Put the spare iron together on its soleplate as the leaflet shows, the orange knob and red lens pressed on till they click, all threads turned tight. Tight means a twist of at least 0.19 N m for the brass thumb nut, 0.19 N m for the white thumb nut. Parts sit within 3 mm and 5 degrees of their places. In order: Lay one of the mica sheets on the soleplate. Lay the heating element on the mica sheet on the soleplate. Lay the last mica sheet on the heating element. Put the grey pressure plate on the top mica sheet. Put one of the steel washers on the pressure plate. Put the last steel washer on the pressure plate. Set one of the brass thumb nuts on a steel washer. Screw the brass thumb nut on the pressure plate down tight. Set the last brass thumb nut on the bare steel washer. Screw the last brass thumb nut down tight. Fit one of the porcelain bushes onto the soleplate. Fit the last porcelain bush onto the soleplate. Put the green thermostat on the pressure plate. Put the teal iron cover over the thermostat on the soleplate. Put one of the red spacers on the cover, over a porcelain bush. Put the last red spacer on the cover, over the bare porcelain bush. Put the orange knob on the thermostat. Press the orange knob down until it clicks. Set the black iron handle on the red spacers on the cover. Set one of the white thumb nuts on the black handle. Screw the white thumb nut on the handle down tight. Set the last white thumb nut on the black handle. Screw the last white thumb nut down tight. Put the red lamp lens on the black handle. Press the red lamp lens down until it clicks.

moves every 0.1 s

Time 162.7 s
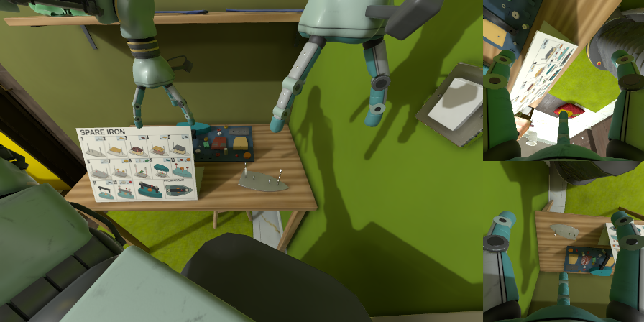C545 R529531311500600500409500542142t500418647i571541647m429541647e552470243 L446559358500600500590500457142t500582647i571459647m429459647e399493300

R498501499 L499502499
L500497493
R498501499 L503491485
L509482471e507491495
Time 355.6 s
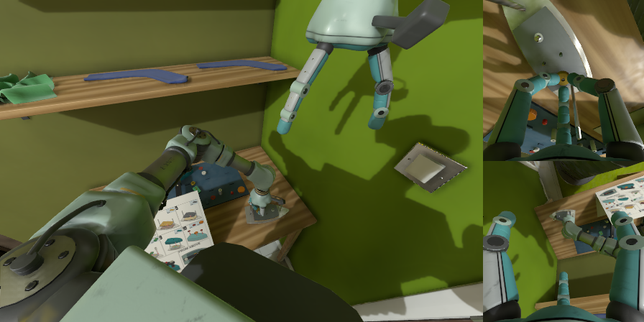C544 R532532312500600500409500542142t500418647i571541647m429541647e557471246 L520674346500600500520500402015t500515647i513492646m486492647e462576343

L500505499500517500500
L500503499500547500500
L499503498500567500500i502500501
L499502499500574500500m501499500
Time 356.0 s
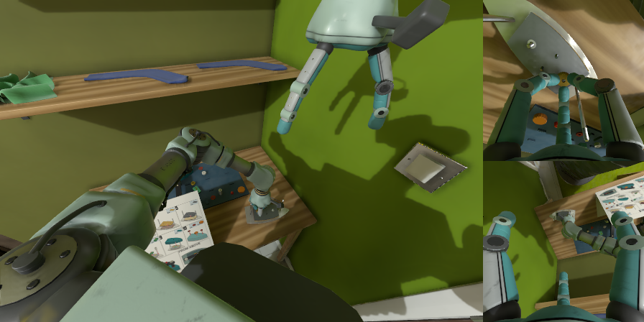C544 R532532312500600500409500542142t500418647i571541647m429541647e558471246 L520675346500600500483500401015t500515647i512492646m486493647e462578343

L499502499500576500500i504502502m502498500
L500502499500572500500m503498500e499503499
L500500498500552500500i504503502
L500497498500524500500t500501500i501503500
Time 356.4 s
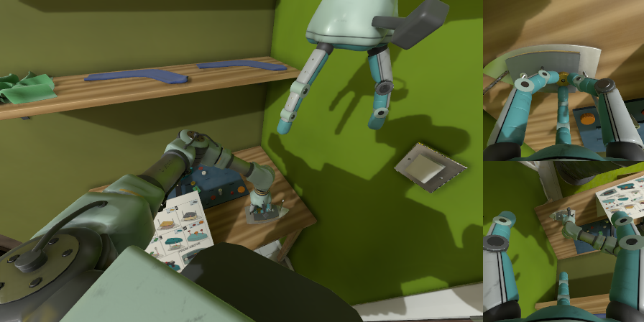C544 R532532312500600500409500542142t500418647i571541647m429541647e558471246 L520675346500600500416500445016t500515647i516493648m487491647e461580342

L500497498500485500500
L500497499500453500500t500499500i496498498m498502500
L500499499500433501500t500499500m498502500
L500500498500427501500i498498499
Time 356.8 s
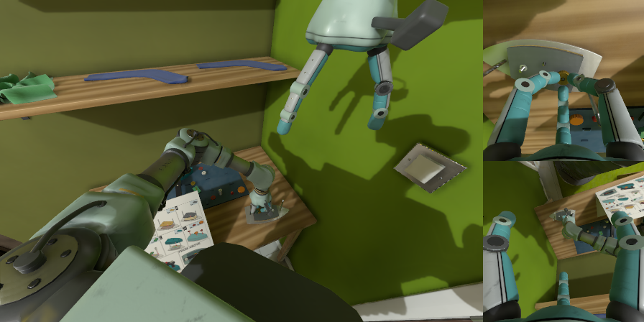C544 R532532312500600500409500542142t500418647i571541647m429541647e558471246 L520674346500600500442500419014t500515647i514493647m487492647e461578343

L501501498500425501500
L501501499501429500500e507491502
L501503499501450500500
L500505499500478500500
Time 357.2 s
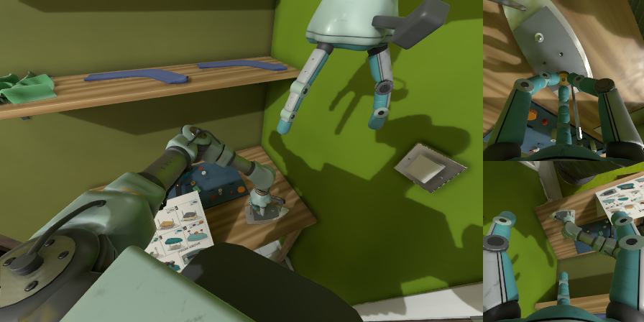C544 R532532312500600500409500542142t500418647i571541647m429541647e558471246 L520674346500600500520500402014t500515647i513492646m487493647e463576343

L500505498500517500500
L500503499500547500500m500499500
L499503499500567500500
L500503499500574500500i501501501m501496500
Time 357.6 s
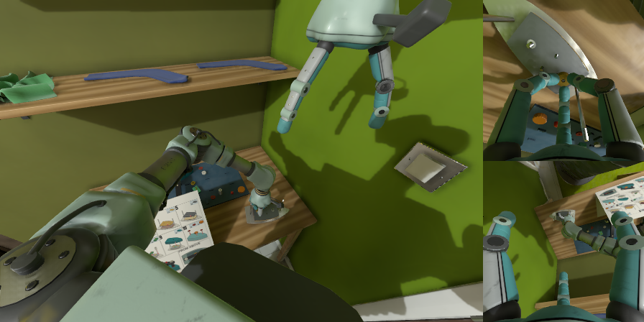C544 R532532312500600500409500542142t500418647i571541647m429541647e558471246 L520674346500600500483500401015t500515647i513491646m486494646e462577343

L500503499500576500500t500501500m501495500
L500502499500573500500i502502501
L499500499500552500500t500501500i503503501m501496501
L498497499500524500500i503503501m500501500
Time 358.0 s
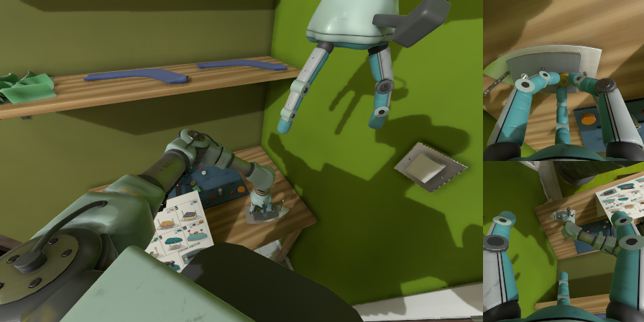C544 R532532312500600500409500542142t500418647i571541647m429541647e557471246 L520674346500600500416500446017t500516647i514493647m487489647e461579343

L499496499500484500500
L500497498500453500500t500499500i497498499m499504500
L501499498500433500500e507490502
L501500498500427500500i498498499
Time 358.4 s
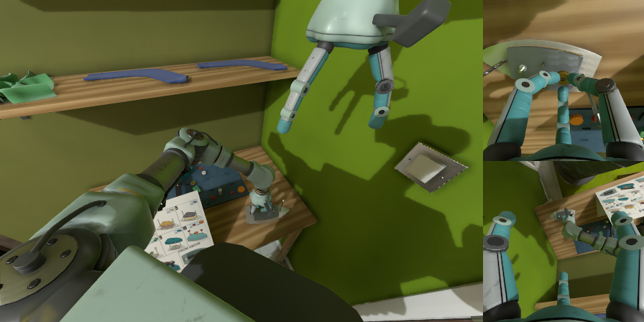C544 R532532312500600500409500542142t500418647i571541647m429541647e558471245 L520673346500600500442500419015t500516647i513492647m486492647e461578343

L501500499500425500500
L500501499500429500500
L500504499500450500500
L500506499500478500500
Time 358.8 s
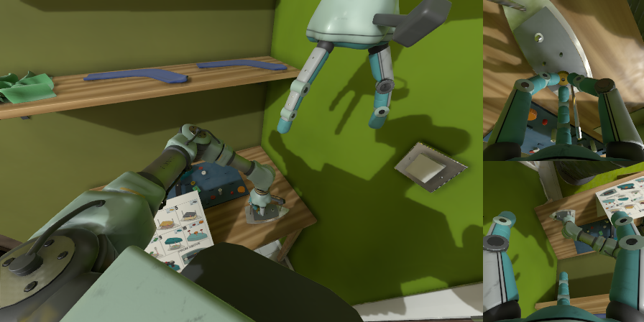C544 R532532312500600500409500542142t500418647i571541647m429541647e557471245 L520673346500600500520500402015t500515647i513492647m486492647e462576343

L500506499500517500500
L500503499500547500500
L499503498500567500500i502501501m501499500
L500503498500574500500m502498499
